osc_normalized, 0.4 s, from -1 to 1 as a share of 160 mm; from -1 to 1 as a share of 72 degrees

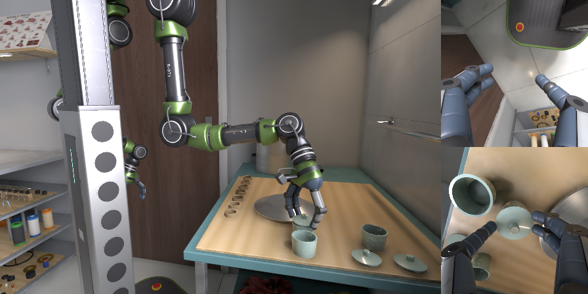R 200 -599 865, 0 2 -100, 38 92 2, 52, tips 0 -36 145, 12 33 146, -12 34 147. L 107 219 711, 15 0 -99, -99 0 -15, 64, tips 0 41 145, 12 -40 146, -12 -40 146. Base. Camera -374 -878 1163, 69 70 -18, 71 -70 -1

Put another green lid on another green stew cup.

[0.000, 0.004, -0.009, 0.000, 0.000, 0.000, 0.14, 0.000, -0.056, 0.006, 0.000, 0.041, 0.005, 0.000, 0.045, 0.006, 0.000, 0.000, 0.000, 0.000, 0.000, 0.000, -0.02, 0.000, 0.000, 0.000, 0.000, 0.000, 0.000, 0.000, 0.000, 0.000, 0.000, 0.000, 0.000]
